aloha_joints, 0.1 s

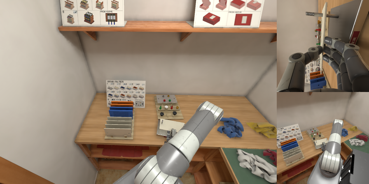R joints 82 80 0 130 102 124 -61, 272 -419 957, 66 -71 -26, -19 18 -97, 0, tips 0 -12 175, 30 10 177, 0 10 177, -30 10 178. Torso joints 975. Base. Head -35 41. Camera 10 108 1853, 62 -43 -66, -57 -82 0
[1.436, 1.398, 0.001, 2.269, 1.787, 2.167, -1.068, 0.00, 0.000, -0.012, 0.175, 0.030, 0.010, 0.177, 0.000, 0.010, 0.177, -0.030, 0.010, 0.178, 0.975, 0.000, 0.000, 0.000, -0.604, 0.720]

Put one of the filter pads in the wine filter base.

[1.411, 1.419, -0.006, 2.242, 1.859, 2.107, -1.006, 0.00, 0.000, 0.007, 0.166, 0.030, 0.002, 0.173, 0.000, 0.002, 0.173, -0.030, 0.000, 0.174, 0.976, 0.000, 0.000, 0.000, -0.603, 0.720]
